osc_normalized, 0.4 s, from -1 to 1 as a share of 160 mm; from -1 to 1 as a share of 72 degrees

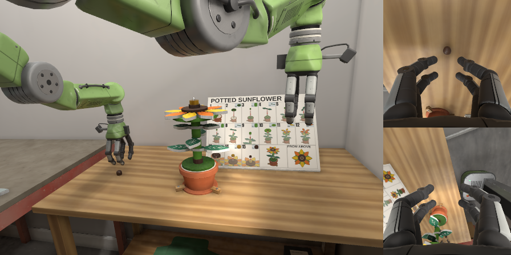R 456 -336 279, 0 0 -100, -100 1 0, 49, tips 18 -33 147, 18 32 147, -18 32 146, -18 -32 147. L 495 294 69, 0 -1 -100, 97 22 -1, 38, tips 18 27 147, 18 -27 147, -18 -27 147, -18 27 147. Base. Camera -102 -366 402, 84 47 -26, 47 -88 -7

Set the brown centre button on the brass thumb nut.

[0.000, 0.000, 0.000, 0.000, 0.000, 0.000, 0.22, 0.000, 0.000, 0.000, 0.000, 0.000, 0.000, 0.000, 0.000, 0.000, 0.000, 0.000, 0.000, 0.002, 0.024, -0.034, 0.000, 0.000, 0.010, 0.39, 0.000, 0.000, 0.000, 0.000, 0.000, 0.000, 0.000, 0.000, 0.000, 0.000, 0.000, 0.000, 0.000, 0.000, 0.000]
